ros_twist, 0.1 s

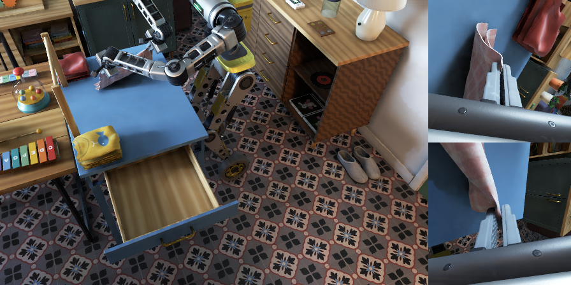R 319 -145 908, 21 -64 -74, 23 -70 67, 9. L 575 -62 907, 20 -64 -74, 23 -71 67, 3. Base. Camera 680 1362 1949, -28 -59 -76, -90 43 0

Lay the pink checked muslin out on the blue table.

right_twist: {linear: {x: -0.027, y: 0.086, z: -0.073}, angular: {x: 0.00, y: 0.00, z: 0.00}}
right_gripper: {position: 0.005}
left_twist: {linear: {x: -0.028, y: 0.087, z: -0.070}, angular: {x: 0.00, y: 0.00, z: 0.00}}
left_gripper: {position: 0.004}
cmd_vel: {linear: {x: 0.000, y: 0.000}, angular: {z: 0.00}}
